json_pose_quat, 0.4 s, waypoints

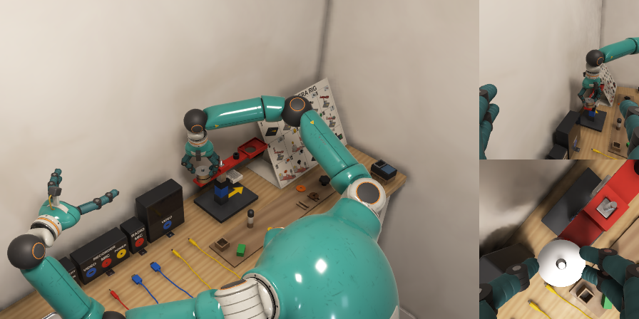R 554 -102 215, 12 -18 -98, -71 -70 4, 42, tips 0 -30 145, 12 30 147, -12 29 146. L 466 343 472, 50 -87 -7, -87 -49 -11, 126, tips 0 75 145, 12 -74 147, -12 -74 147. Base. Camera -445 738 1297, 55 -56 -62, -70 -71 2
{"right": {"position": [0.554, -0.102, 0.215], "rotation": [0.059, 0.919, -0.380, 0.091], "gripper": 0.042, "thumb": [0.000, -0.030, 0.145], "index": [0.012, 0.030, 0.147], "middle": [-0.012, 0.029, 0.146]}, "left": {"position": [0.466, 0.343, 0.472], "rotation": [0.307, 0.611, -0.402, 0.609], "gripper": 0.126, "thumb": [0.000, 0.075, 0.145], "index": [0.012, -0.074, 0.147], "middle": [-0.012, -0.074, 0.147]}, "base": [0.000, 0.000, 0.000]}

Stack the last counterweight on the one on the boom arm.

{"right": {"position": [0.553, -0.099, 0.206], "rotation": [0.078, 0.919, -0.374, 0.099], "gripper": 0.028, "thumb": [0.000, -0.011, 0.139], "index": [0.012, 0.013, 0.143], "middle": [-0.012, 0.014, 0.142]}, "left": {"position": [0.465, 0.343, 0.472]}}
